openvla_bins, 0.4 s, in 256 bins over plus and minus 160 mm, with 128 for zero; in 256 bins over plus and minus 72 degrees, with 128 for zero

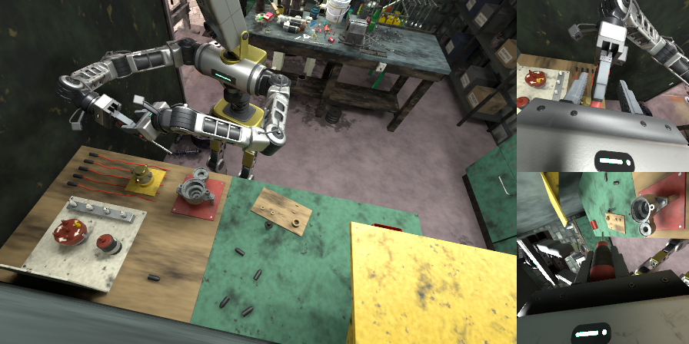R -395 -133 773, 79 54 31, -51 28 81, 29. L -381 -155 728, -88 -9 47, 35 -80 49, 54. Base. Camera 996, 9 -55 -83

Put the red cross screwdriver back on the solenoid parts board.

128 128 128 128 128 128 0 109 131 146 129 126 130 126 128 128 128
